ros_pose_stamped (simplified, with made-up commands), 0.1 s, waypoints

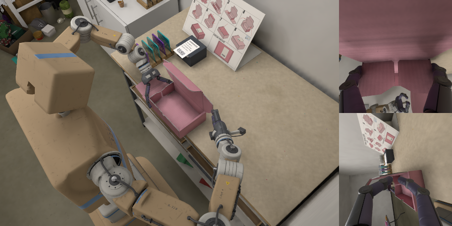R 473 -206 1007, 45 81 -38, -19 -33 -93, 11, tips 0 -14 146, 0 13 147. L 421 90 868, 0 -74 -67, 100 -2 1, 126, tips 0 83 140, 0 -80 142. Base. Camera 60 -624 1968, 25 48 -84, 79 -60 -11
right_pose: {position: {x: 0.4725, y: -0.2057, z: 1.0067}, orientation: {x: -0.803, y: 0.211, z: -0.136, w: 0.541}}
right_gripper: {position: 0.0105}
right_thumb: {thumb_x: 0.0000, thumb_y: -0.0142, thumb_z: 0.1461}
right_index: {index_x: 0.0000, index_y: 0.0129, index_z: 0.1467}
left_pose: {position: {x: 0.4208, y: 0.0895, z: 0.8677}, orientation: {x: 0.653, y: 0.639, z: -0.286, w: 0.290}}
left_gripper: {position: 0.1261}
left_thumb: {thumb_x: 0.0000, thumb_y: 0.0833, thumb_z: 0.1401}
left_index: {index_x: 0.0000, index_y: -0.0795, index_z: 0.1421}
base: {forward: 0.0000, left: 0.0000, turn_left: 0.000}

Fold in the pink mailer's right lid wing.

right_pose: {position: {x: 0.4786, y: -0.1977, z: 0.9867}, orientation: {x: -0.811, y: 0.219, z: -0.132, w: 0.527}}
right_gripper: {position: 0.0000}
right_thumb: {thumb_x: 0.0000, thumb_y: -0.0082, thumb_z: 0.1436}
right_index: {index_x: 0.0000, index_y: 0.0038, index_z: 0.1431}
left_pose: {position: {x: 0.4210, y: 0.0892, z: 0.8676}, orientation: {x: 0.650, y: 0.641, z: -0.286, w: 0.290}}
left_thumb: {thumb_x: 0.0000, thumb_y: 0.0654, thumb_z: 0.1472}
left_index: {index_x: 0.0000, index_y: -0.0543, index_z: 0.1497}
base: {forward: 0.0000, left: 0.0002, turn_left: 0.000}
